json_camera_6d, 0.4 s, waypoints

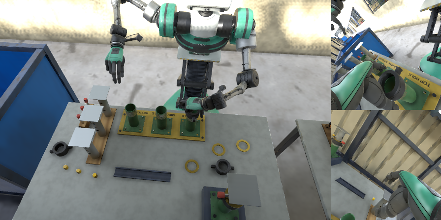R -214 -153 957, -1 90 44, -4 44 -90, 79, tips 15 0 124, 24 93 125, 6 94 126, -10 40 66, -21 39 59. L 141 4 1080, -6 54 84, 84 48 -25, 96, tips 15 12 123, 24 -105 125, 6 -106 125, -10 -40 66, -22 -39 60. Base. Camera 1074, -1 -58 -81
{"right": {"position": [-0.214, -0.153, 0.957], "rotation": [0.999, 0.027, -0.035, -0.044, 0.435, -0.899], "gripper": 0.079, "thumb": [0.015, 0.000, 0.124], "index": [0.024, 0.093, 0.125], "middle": [0.006, 0.094, 0.126], "ring": [-0.010, 0.040, 0.066], "little": [-0.021, 0.039, 0.059]}, "left": {"position": [0.141, 0.004, 1.080], "rotation": [0.535, -0.693, 0.483, 0.843, 0.479, -0.246], "gripper": 0.096, "thumb": [0.015, 0.012, 0.123], "index": [0.024, -0.105, 0.125], "middle": [0.006, -0.106, 0.125], "ring": [-0.010, -0.040, 0.066], "little": [-0.022, -0.039, 0.060]}, "base": [0.000, 0.000, 0.000]}

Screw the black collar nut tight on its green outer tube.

{"right": {"position": [-0.214, -0.153, 0.956], "rotation": [0.999, 0.027, -0.035, -0.044, 0.435, -0.899], "gripper": 0.078, "thumb": [0.015, 0.000, 0.124], "index": [0.023, 0.093, 0.125], "middle": [0.006, 0.094, 0.126], "ring": [-0.010, 0.040, 0.066], "little": [-0.021, 0.040, 0.059]}, "left": {"position": [0.092, 0.019, 1.068], "rotation": [0.481, -0.712, 0.511, 0.849, 0.524, -0.069], "gripper": 0.096, "thumb": [0.015, 0.012, 0.122], "index": [0.024, -0.106, 0.124], "middle": [0.006, -0.106, 0.125], "ring": [-0.010, -0.040, 0.066], "little": [-0.021, -0.039, 0.059]}, "base": [0.000, 0.000, 0.000]}
